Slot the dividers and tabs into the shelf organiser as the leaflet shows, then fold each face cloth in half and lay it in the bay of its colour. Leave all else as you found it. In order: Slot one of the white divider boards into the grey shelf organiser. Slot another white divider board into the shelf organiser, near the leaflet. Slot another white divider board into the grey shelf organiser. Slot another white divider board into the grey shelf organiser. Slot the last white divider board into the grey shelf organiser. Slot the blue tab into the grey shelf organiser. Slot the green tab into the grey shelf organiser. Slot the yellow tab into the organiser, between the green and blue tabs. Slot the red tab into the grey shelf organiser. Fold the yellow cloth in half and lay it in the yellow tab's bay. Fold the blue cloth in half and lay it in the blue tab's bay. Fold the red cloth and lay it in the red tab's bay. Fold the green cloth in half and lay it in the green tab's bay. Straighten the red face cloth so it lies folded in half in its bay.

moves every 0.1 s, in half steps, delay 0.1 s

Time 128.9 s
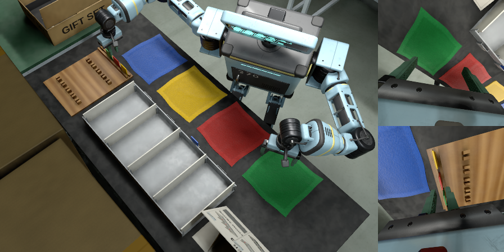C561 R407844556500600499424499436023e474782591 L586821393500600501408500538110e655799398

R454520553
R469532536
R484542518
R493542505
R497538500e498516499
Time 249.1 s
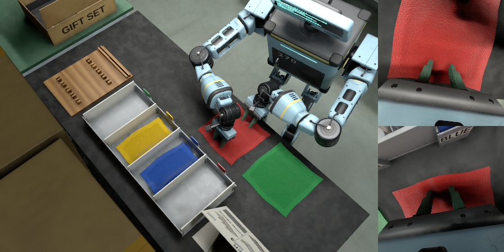C561 R533871438483598488441500581032e516819516 L569871461467591476441500581033e637813417

R500506497500500500490 L503506500501500498490
R500506497500500500490
R500508500500500500490 L500508500501500498490
R500508500500500500490
R500508500500500500493 L502508501501500498492
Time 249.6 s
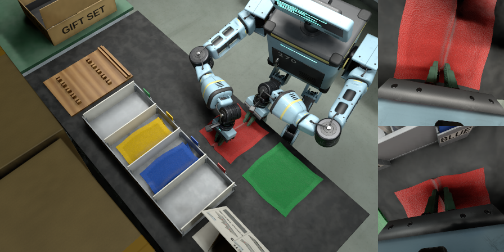C561 R533871438483598488441500581015e516819516 L570871461467591475441500581016e637813417

R500508500501500498493 L502508501501500498492
L500508503
hold
R500506500
hold
R500508500
hold
hold
L500506503
hold
L500508503
hold
hold
hold
hold
hold
hold
hold
hold
hold
hold
hold
R500510500
R500508500
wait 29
R500506500 L500506503
R500502500 L500500503
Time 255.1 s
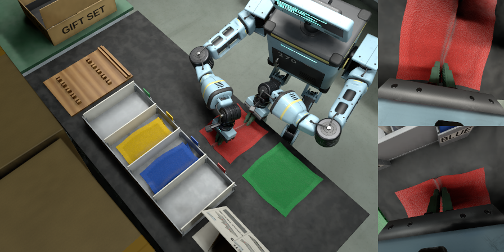C561 R533871438483598488441500581008e516819516 L570871461467591475441501581009e637813417

R500494500 L500494503
R500488500 L500488503
R499480502 L500480503
R499476502 L500474500
R498472499 L500470500500500500495
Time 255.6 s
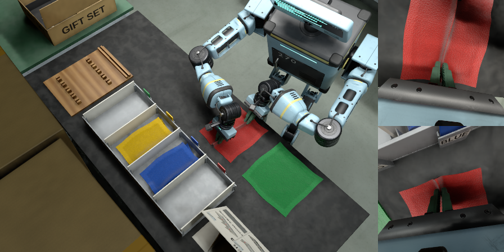C561 R533867438483598488441500581007e516817516 L570867461468591476441500581006e637811416

R500468500 L500466500
R500462500 L500462500
R500458500 L500458500
R500456500 L500454500e497470495
R500456500 L502452501e497466495
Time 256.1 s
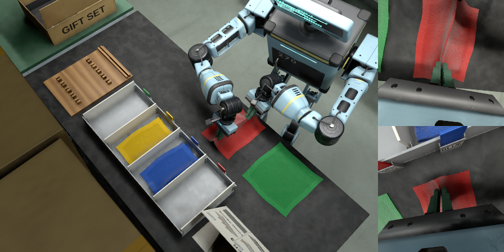C561 R533856438483598488441500581007e515813515 L569856461467591476441500581004e636805415

R498454499 L502452501
R500454500 L500452500
R498454499e497474498 L500454500
R497454500e497470498 L497454500
R494454501 L493454499
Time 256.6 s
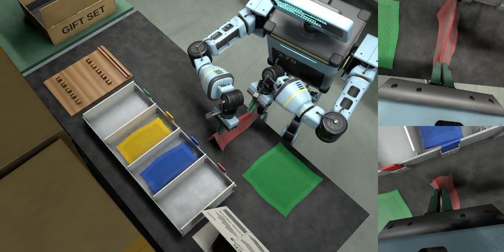C561 R533843438483598488441500581007e514806514 L569842461467591476441500581004e636798415

R491458498 L490454500
R488458499 L487454500
R486458499e493464502 L483456499
R481458498e492452504 L480458500
R478460498 L477462500
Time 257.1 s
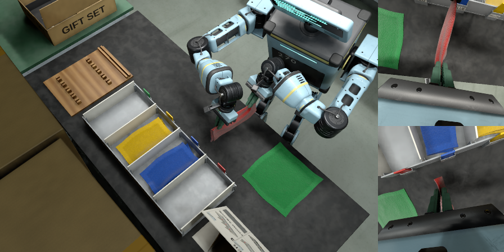C561 R529831438483598488442500581007e513797513 L565830461468592476441500581004e633791417

R474464500499498502500 L470468499
R470472499 L464476500500498500500
R464480497500498500500 L459484503500496500500
R460486496500496500500 L455488503
R456488498500494500500 L452492503500496503500
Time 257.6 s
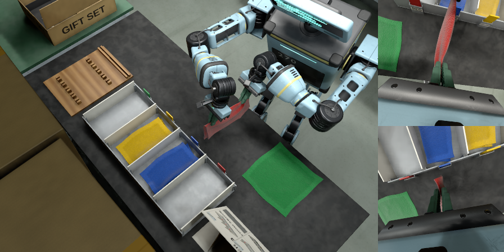C561 R520824437483598487440500580007e512793515 L555824462468592476440500580004e627787422

R454490497 L453492504500496503500e475488526
R457492497500496500500 L455494503500496500500e477484525
R458494498500496500500 L458494502500496500500e476490527
R461496498500496500500 L460494502500496500500
R464496497499496502500 L465494503
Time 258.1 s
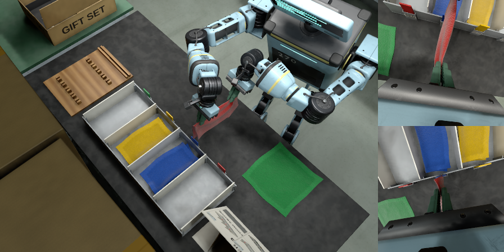C561 R509822437484598487436500577007e511791516 L543822462469592475437500577004e620785429

R470494499499496502500 L469496504502498501500
R474494500 L473496502502496501500
R478496498500498500500 L478496503
R482496496 L482496501
R488498499 L486498502
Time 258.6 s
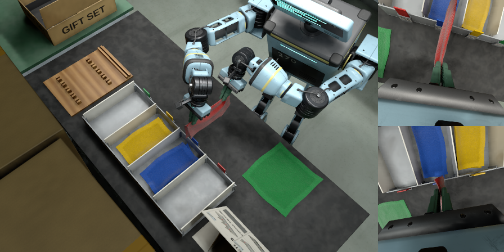C561 R502821436484598486435500576007e511790517 L536821463469592475435499576004e616784434

R491498498 L490500500
L496500499
R498500499500498500500
L502500501500498500500
hold
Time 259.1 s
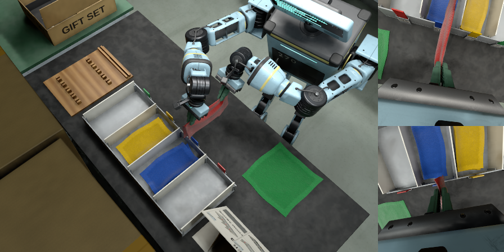C561 R501820436484598486434500575007e511790517 L535821463469592475435499576004e615784435

hold
hold
B502500500
B509501500
L498500499 B520502499
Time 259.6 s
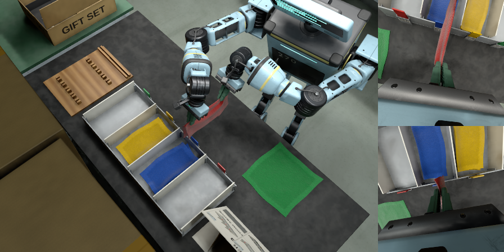C561 R500820435484598486434500575007e510790515 L534821462469591474435499576004e614784434

B533504499
B545505499
B553506499
B559507498
B562508498
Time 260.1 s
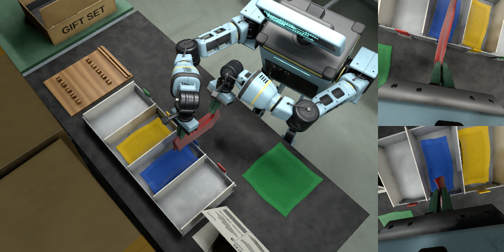C561 R487820414484598486434500576007e498790495 L521821441469592475435499576004e601784413

B562507498
B559507498
B554506498
B546505499
B536504499
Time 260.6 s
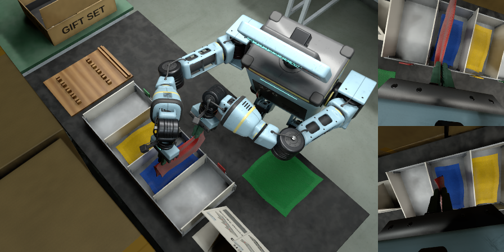C561 R470821388484598486435500576007e482790469 L504821414469592475436499576004e585784387

B524503499
B512502499
hold
R503496505
hold
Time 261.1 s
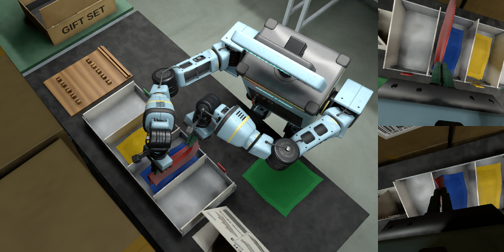C561 R467820383484598486435500576007e478790463 L501821409469592475436499577004e581784381

hold
hold
hold
hold
hold
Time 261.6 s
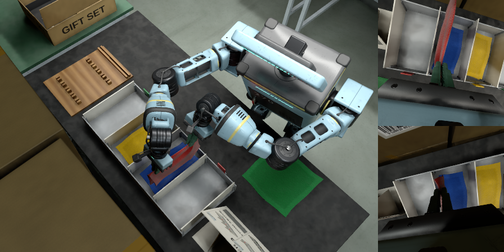C561 R467820383484598486435500576007e478790464 L501821409469592475436499577004e581784381

hold
hold
hold
hold
hold
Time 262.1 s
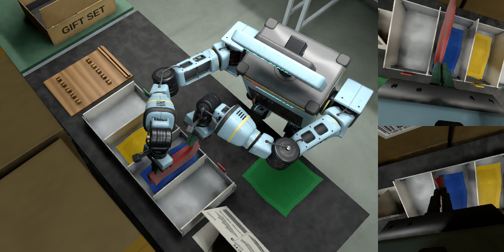C561 R467820383484598486435500576007e478790463 L501821409469592475436499577004e581784381

hold
hold
hold
hold
hold
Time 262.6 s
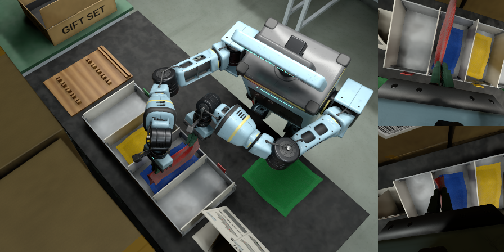C561 R467820383484598486435500576007e478790463 L501821409469592475436499577004e581784381

hold
R498500503 L498502503
R495502509 L497504508
R493504512 L496506512
R492506514 L494508513497500500500
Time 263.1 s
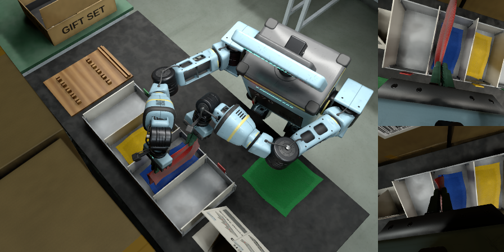C561 R466821385484598486435500576007e477790465 L500822411469592475436499577004e580784382

R493512512500502500500 L493516512
R494520511 L494524511
R495528506 L497528508
R498532503 L499530502
R500532500 L500530500
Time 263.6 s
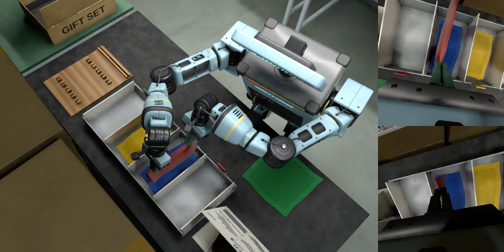C561 R464827387484598487436500577007e476794468 L499828413469591474436500577004e579788384

R501530498 L501530498
R502528497 L502528497
R506526492 L506526492
R511522486 L511522489
R515518481 L515518484
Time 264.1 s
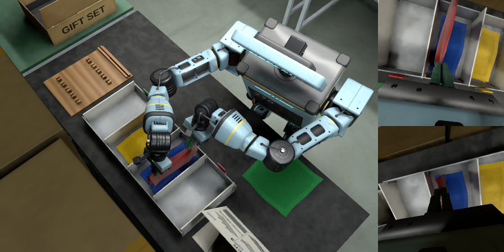C561 R466834385484598487436500577007e476797467 L500836411469591474436500577004e580792381

R518514481 L517514478
R519512479 L520512478e516502477
R520510478 L519510476501498498500e519500476
R521508476 L519506476
R521504476498500499500 L520504478
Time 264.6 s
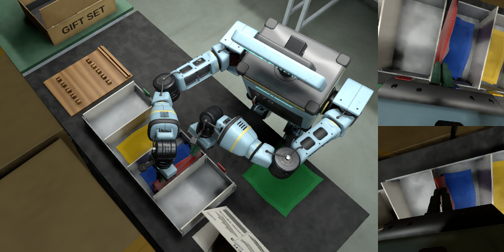C561 R471837379484598487436500577007e479799462 L505839405469591474435500576004e585794375

R521504476 L521504476
R520502478498500499500 L521502476
R521504476 L519504476
R519508476498500499500 L517508478
R519514479e511500486 L519512479
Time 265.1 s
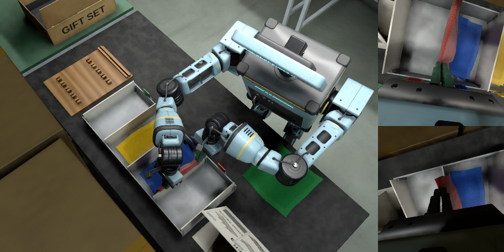C561 R476838373485598485436502577007e483799456 L511840399469592474436500576004e590795369

R516518482497500498500 L516516480
R516518482 L515520481
R516520482497500498495 L515520481
R515522481 L516520482
R514524483498500499500 L515522484e520506485
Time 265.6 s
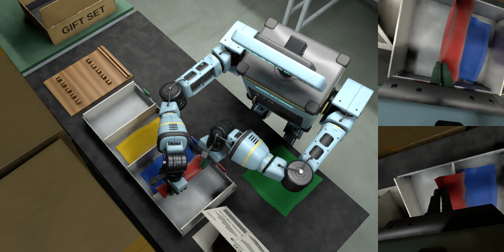C561 R481844368487598483436504577005e486801453 L515845394469592474435500576004e595798365

R514524486497500498500 L512524484e514506488
R513526487 L511524486
R513528487498500499500 L511528489
R511526486497500498500 L511526486
R510526487 L511526486
